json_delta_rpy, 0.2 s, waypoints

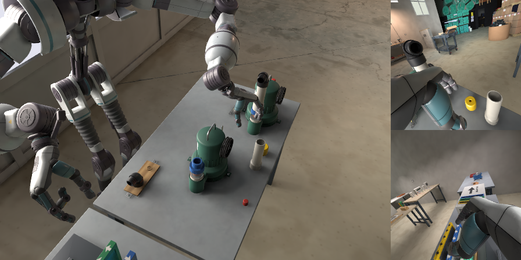R 663 -498 417, 74 21 -64, 26 -96 -1, 35, tips 21 20 153, 22 96 155, 9 55 93. L 698 291 186, 31 -9 -95, -39 -92 -4, 77, tips 21 -9 153, 33 -107 155, 9 -107 155. Base. Camera 1171 -657 1125, -45 55 -70, 77 64 1

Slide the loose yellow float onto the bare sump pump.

{"right": {"position": {"x": 0.2, "y": 0.0, "z": 0.8}, "rotation": {"roll": 0.0, "pitch": -0.1, "yaw": 0.0}, "grip": 0.30, "thumb": {"thumb_x": 0.2, "thumb_y": -0.2, "thumb_z": 0.0}, "middle": {"middle_x": 0.0, "middle_y": -0.6, "middle_z": -0.4}}, "left": {"position": {"x": 26.8, "y": 20.9, "z": -41.7}, "rotation": {"roll": -1.7, "pitch": -1.9, "yaw": 9.0}, "thumb": {"thumb_x": 0.1, "thumb_y": 0.2, "thumb_z": 0.0}, "index": {"index_x": 0.0, "index_y": -0.2, "index_z": 0.0}, "middle": {"middle_x": 0.0, "middle_y": -0.2, "middle_z": 0.0}}}
